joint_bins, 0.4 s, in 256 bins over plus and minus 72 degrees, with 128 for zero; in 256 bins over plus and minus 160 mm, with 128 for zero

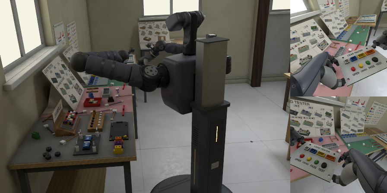R joints 85 30 -74 96 -102 62 -130, 565 23 154, -18 37 -91, 91 42 -1, 29, tips 14 16 124, 15 78 126, 6 43 74, -10 40 66, -22 39 60. L joints 124 61 -116 132 -117 65 -69, 494 183 155, 16 -39 -91, -92 -40 1, 30, tips 15 -16 125, 15 -78 125, 7 -43 74, -10 -40 66, -21 -39 59. Torso joints 533. Base. Camera -1070 825 659, 84 -42 -35, -46 -88 -4

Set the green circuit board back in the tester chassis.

128 128 128 128 128 128 128 77 128 128 128 128 128 127 128 128 128 128 128 128 128 128 128 128 128 128 128 128 128 128 81 128 128 128 128 128 128 128 128 128 128 128 128 128 128 128 128 128 128 133
